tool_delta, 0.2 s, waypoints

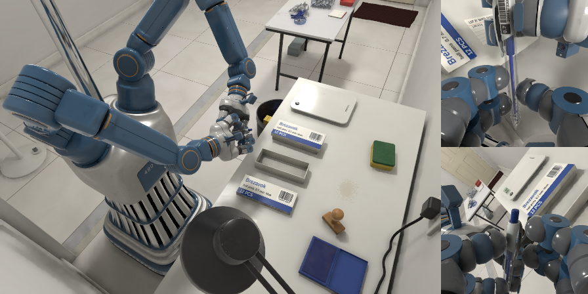R 19 601 562, 69 31 65, 30 70 -65, 14, tips 0 -18 107, 15 18 110, -15 18 110. L -17 636 601, -21 37 -90, -70 -71 -13, 4, tips 0 13 113, 15 -14 116, -15 -13 115. Camera 1584, -6 76 65, 100 7 0

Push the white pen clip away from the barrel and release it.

R500500500500500500505t500498501i500503500m500502500 L500500500500500500496t500488491i500511493m500510494
